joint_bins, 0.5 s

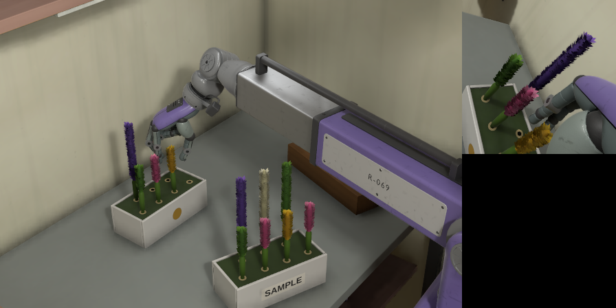R joints 16 92 200 31 -71 -58, 784 -104 165, 0 0 -100, 79 61 0, 34, tips 15 24 122, 24 74 124, 6 71 123, -8 30 73, -18 31 63. Torso joints 634. Camera -139 899 986, 52 -68 -52, -80 -59 -2

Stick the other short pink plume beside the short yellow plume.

128 132 129 127 125 130 98 128 128 128 127 126 127 128 128 128 127 129 131 128 129 130 128
